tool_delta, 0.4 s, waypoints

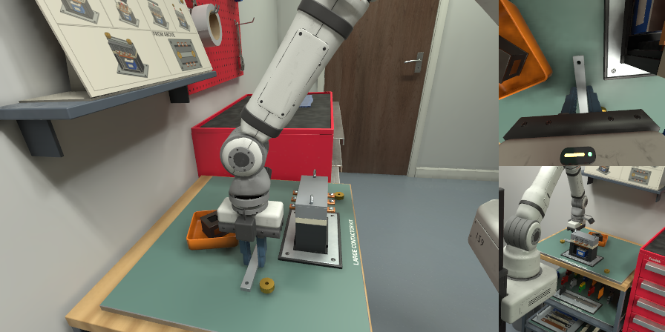R -16 372 400, 0 100 0, 96 0 -27, 18. Base. Camera 1199, -3 40 92, 100 7 0

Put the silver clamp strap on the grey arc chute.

R500500492500500500490
